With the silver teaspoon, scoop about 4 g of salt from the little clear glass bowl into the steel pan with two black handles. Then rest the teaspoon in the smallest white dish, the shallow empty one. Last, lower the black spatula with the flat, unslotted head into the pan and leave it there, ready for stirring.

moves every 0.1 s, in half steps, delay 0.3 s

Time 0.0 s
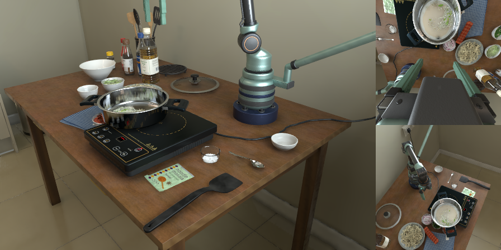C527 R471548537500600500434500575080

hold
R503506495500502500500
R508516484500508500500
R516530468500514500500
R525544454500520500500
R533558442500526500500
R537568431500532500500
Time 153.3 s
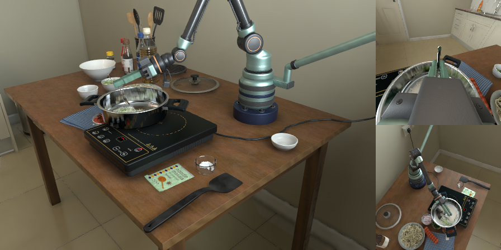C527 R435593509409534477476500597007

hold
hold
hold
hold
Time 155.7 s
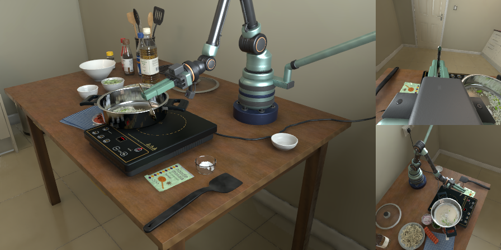C527 R472590459427519435433496574007

R611548450494472501500
R594546468496476500500
R574546481498482499500
R542548487503488502500
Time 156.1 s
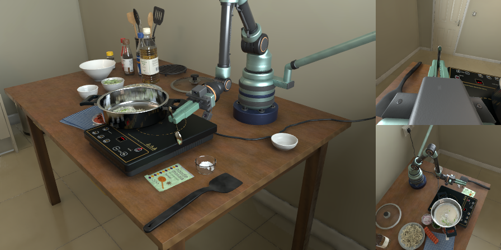C527 R493601446441514420420498559007

R515550491506494506500
R503542495504498505500
R501526498
R500512500
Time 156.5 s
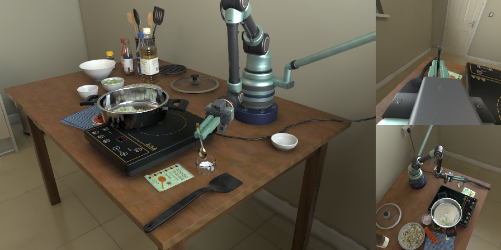C527 R506612442450513414413497550007

hold
hold
R500500500
hold
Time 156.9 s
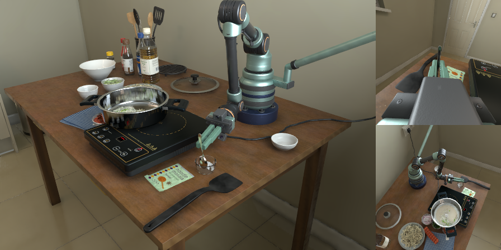C527 R506617442451513414413495549007

hold
R493500493
R487500487501500503500
R489500491506500506500
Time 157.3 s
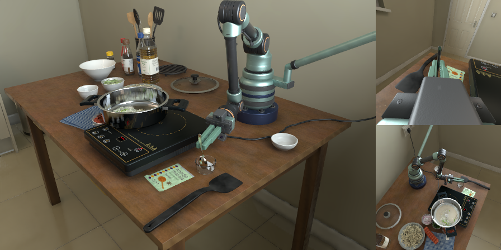C527 R506617442451514414413495549007

R495502497512498510500
R503504507518498509500
R509506515521498501500
R508506517516502482500
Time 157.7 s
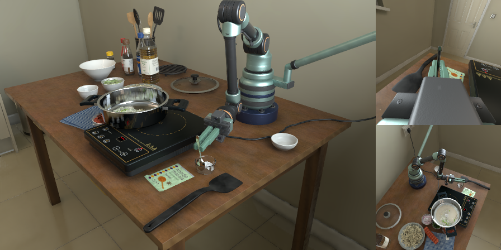C527 R504617440450515415413491549007

R503508509510508463500
R497510498513508465500
R492514487522504476500
R490516482526500481500
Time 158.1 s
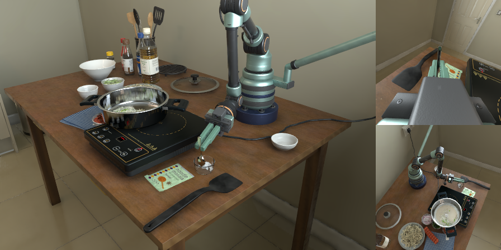C527 R506618443451528417413490548007

R492516483528500482500
R491516485528500482500
R491518485528500482500
R492518487528500482500
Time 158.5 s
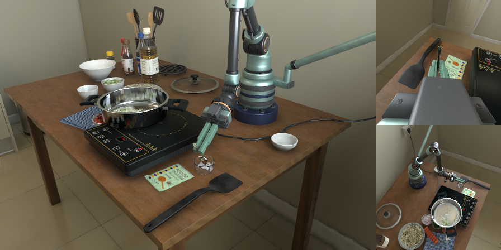C527 R504621440456550425413498550007

R493520488529500481500
R494520491530502479500
R493520493532502480500
R494520494532500480500
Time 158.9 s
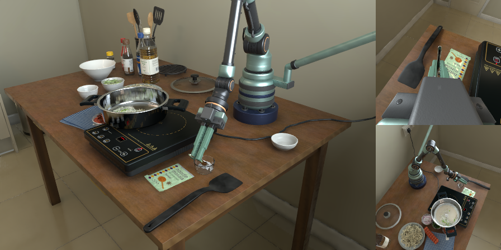C527 R502625437464570439413499550007

R496520495531500482500
R499516497529500481500
R499516497531500482500
R500516500531500482500
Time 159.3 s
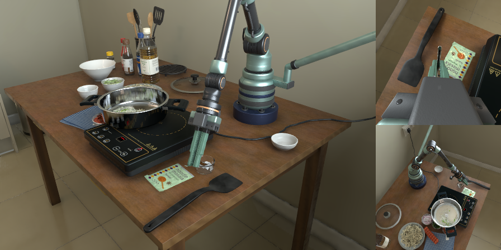C527 R501629435475587458414500550007

R502514501532500480500
R501510503531500482500
R501506503528500482500
R498492499519500489500
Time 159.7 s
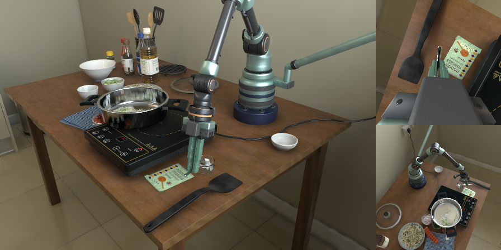C527 R500632434488597480414500550007

R498482496512500493500
R499486497
hold
R500500500500500500500
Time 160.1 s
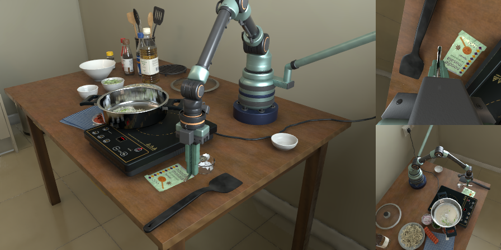C527 R500632434499600498414500550007

R500500500
hold
hold
hold
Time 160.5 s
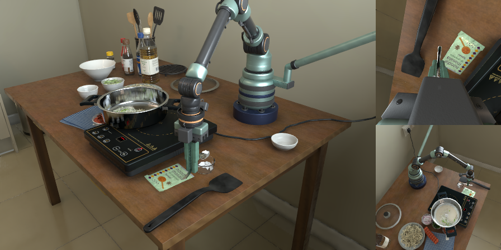C527 R500631434500600499414500550007

R490494508500504500500
R480486520500506500500
R466474535500510500500
R452466545500516500500
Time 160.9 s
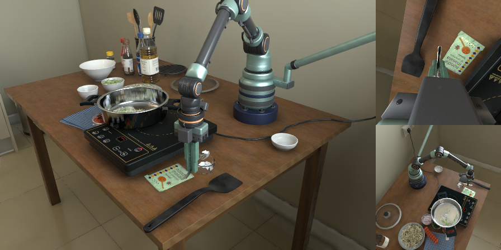C527 R500631434500600499414500551007

R441460555500520500500
R436456561500520500500
R434454565500522500500
R434456565500522500500
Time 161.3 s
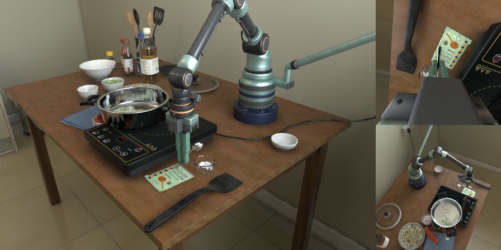C527 R491624442499600499419500559007

R431456565500522500500
R433458564500522500500
R431460565500522500500
R430464567499522502500
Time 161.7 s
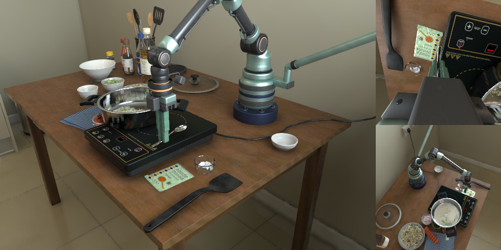C527 R476614456499600499430500571007

R431468570499522502500
R430474571499522502500
R430480571499522502500
R429486573499522502500
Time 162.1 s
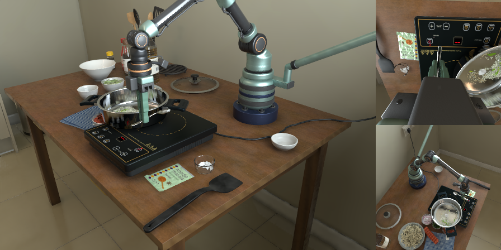C527 R461606471498600499443500582007

R429492576499522502500
R429496576499520502500
R431502574499520502500
R433506571500518504500
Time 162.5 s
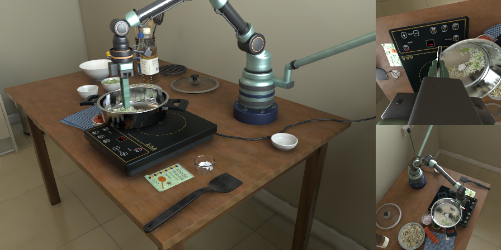C527 R445602486497600498458500591007

R441504562497516512500
R453500546495512523500
R472494525493506533500
R489490510490502541500
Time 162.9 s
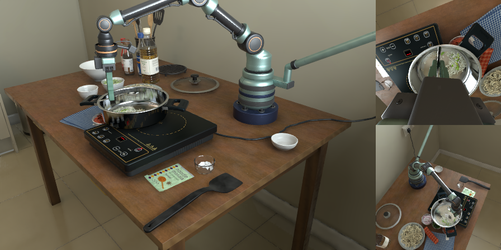C527 R430602502494600498472500596007

R501488503488500547500
R506486502489500550500
R511484502488500552500
R513482501487500553500
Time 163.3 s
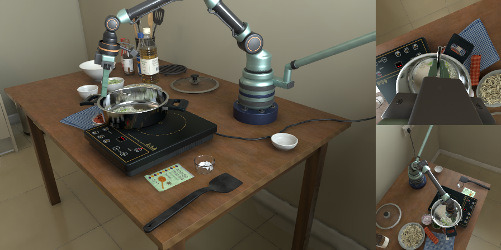C527 R425601507467594492476500597007

R519482503487500553500
R523482505487500553500
R524484506488500552500
R526484505488500547500
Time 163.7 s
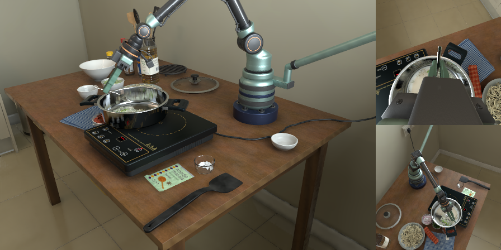C527 R428597507433572483476500597007

R521486504492500538500
R515490503494500527500
R508494503497500515500
R502496501498500506500
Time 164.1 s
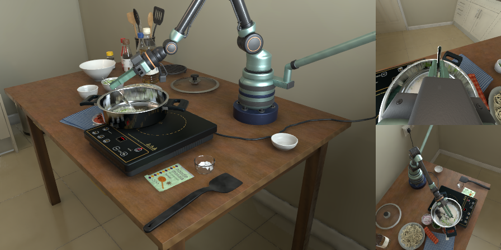C527 R433594509412542478476500597007

hold
hold
hold
hold
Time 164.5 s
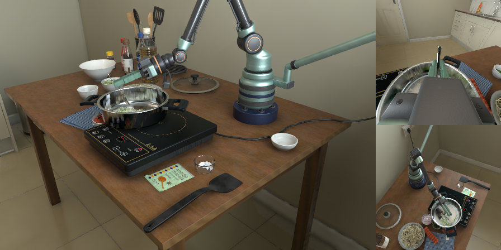C527 R435593509408532477476500597007

hold
hold
hold
hold
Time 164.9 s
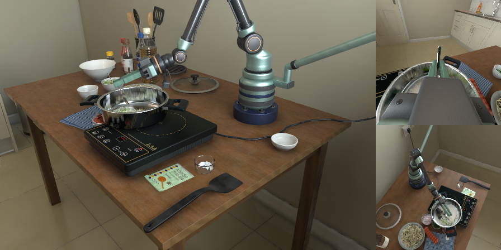C527 R435593509408532477476500597007

hold
hold
hold
hold
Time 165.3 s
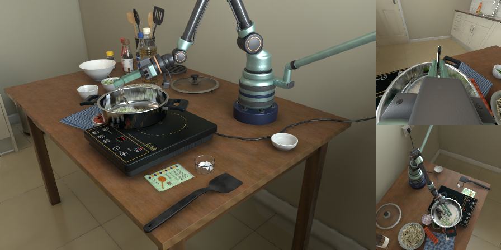C527 R435593509408532477476500597007

hold
R507494485499496502500
R516486468501492503500
R529472447501486503500
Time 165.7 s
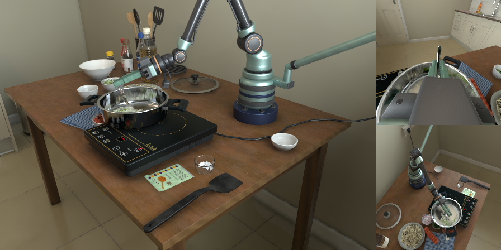C527 R435593509408532477476500597007

R543460426501480506500
R556456410500476507500
R564460398500472507500
R571476391500470507500
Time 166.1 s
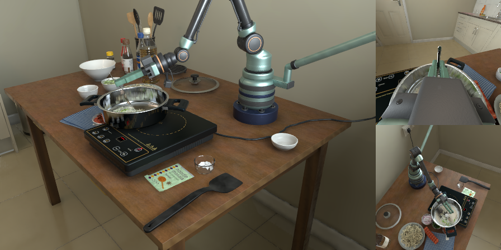C527 R439589501409531471469499595007

R575496389497470508500
R577518392496470509500
R582536396493470510500
R585548405493472507500
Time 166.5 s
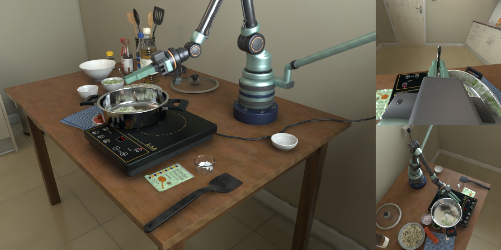C527 R454582480416526453451497587007

R590556413492472505500
R593556422492472505500
R600556431492472505500
R607554441493472503500
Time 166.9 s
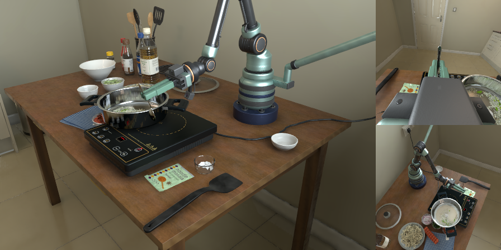C527 R471590459426518435433497575007

R608548451494472501500
R594544468496476500500
R571544482497482498500
R541550488496490500500
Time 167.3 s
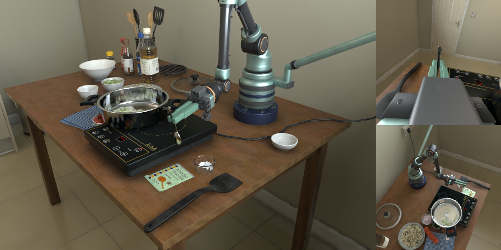C527 R492601446441512421420498560007

R514550493496496502500
R504540498
R500526500500500500500
R499512502
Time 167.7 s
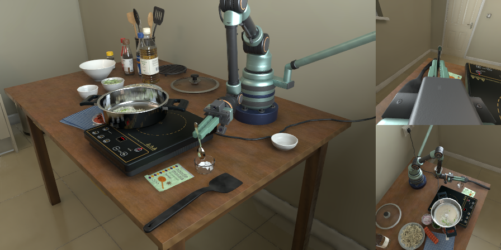C527 R505612443449510414414500551007

hold
hold
hold
hold
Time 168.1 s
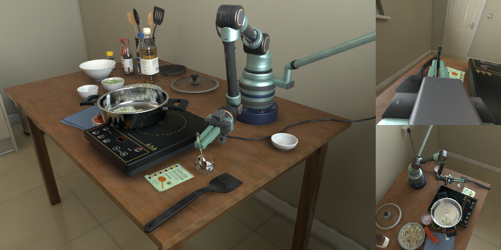C527 R505616442449509414414500551007

R506500506
R510500514
R512500518
R511500519
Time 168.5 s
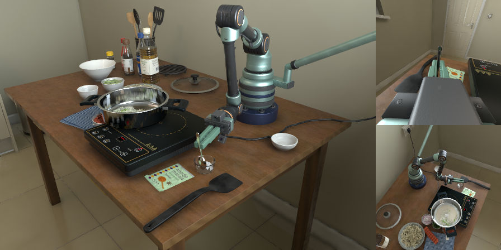C527 R505616443449509414414500551007

R511500519
R509500515503500499500
R502504501512500493500
R493508488519500489500
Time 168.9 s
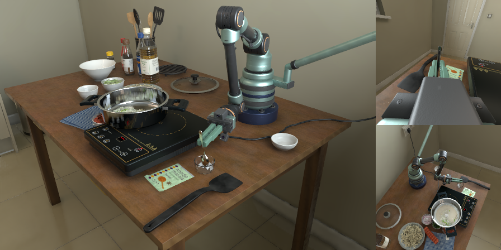C527 R508616447449509414414500551007

R490508482523500486500
R490510482524500485500
R490512482524500485500
R488514482527500484500
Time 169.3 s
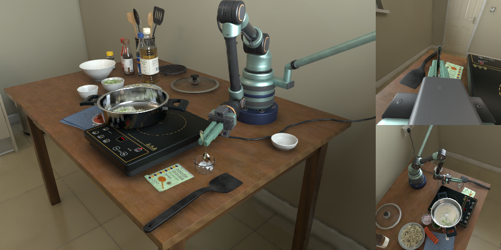C527 R507617446450521416414500551007

R488514482527500484500
R489514483527500484500
R491516485528500482500
R491518485529500481500
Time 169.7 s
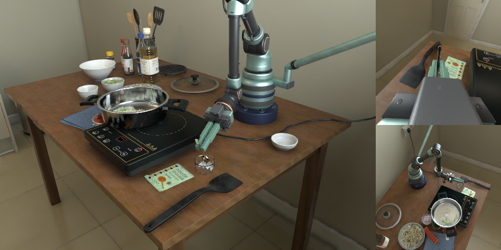C527 R505620442454542422414500551007

R493520486531500482500
R493520488531500482500
R495520490531500482500
R494520491531500482500
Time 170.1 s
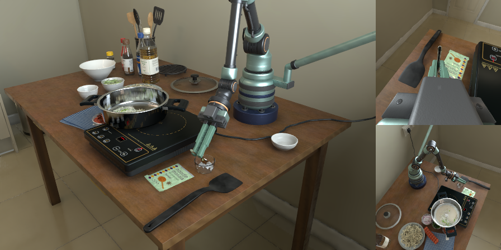C527 R503624438461564434414500551007

R495520492531500482500
R496518495532500480500
R499518497532500480500
R499516497531500482500
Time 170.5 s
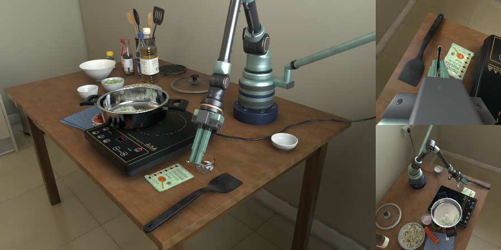C527 R501628436471582451414500551007

R500516500531500482500
R500514500532500480500
R501512503532500480500
R501506503528500482500
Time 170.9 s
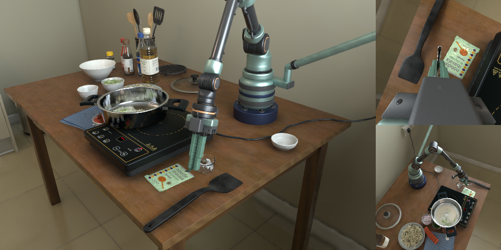C527 R501631435484595472414500551007

R498494499520500487500
R498482496512500493500
R499486497
R500496500501500498500
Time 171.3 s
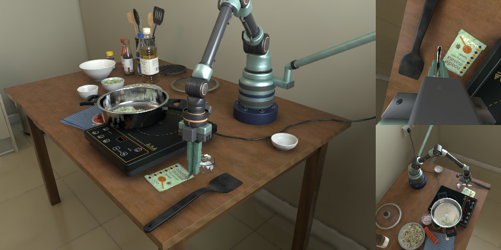C527 R501633435497600494414500551007

hold
R500500500
R500500500500500500500
hold
